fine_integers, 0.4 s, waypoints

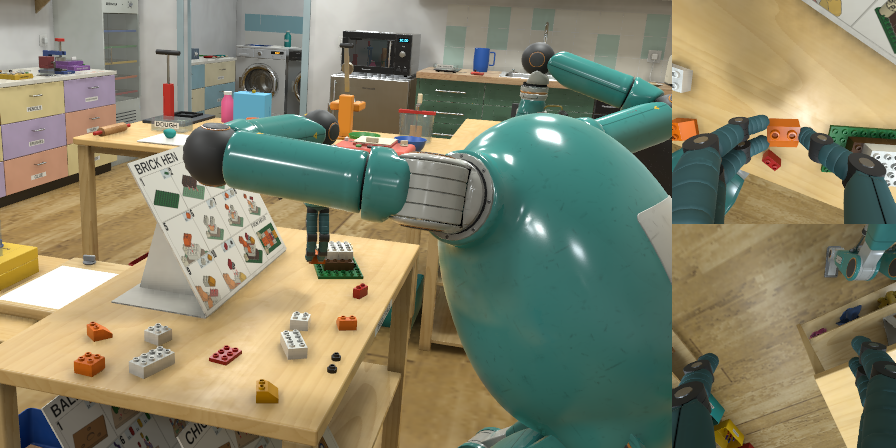R 248 -462 944, 0 0 -100, 0 100 0, 126, tips 0 -75 146, 12 74 147, -12 74 147. L 434 67 811, 1 0 -100, 73 -68 0, 27, tips 0 22 145, 12 -22 146, -12 -22 147. Base. Camera -402 1117 1251, 58 -77 -28, -79 -61 5
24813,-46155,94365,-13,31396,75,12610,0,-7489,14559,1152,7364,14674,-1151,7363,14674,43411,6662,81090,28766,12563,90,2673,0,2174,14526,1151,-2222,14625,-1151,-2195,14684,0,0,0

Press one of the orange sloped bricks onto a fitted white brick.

24805,-46153,94350,-12,31385,91,12610,0,-7487,14560,1151,7360,14675,-1152,7360,14675,47261,-4507,80744,28881,12082,105,1173,0,1220,14233,1152,-1422,14417,-1151,-1301,14454,-15,9,0
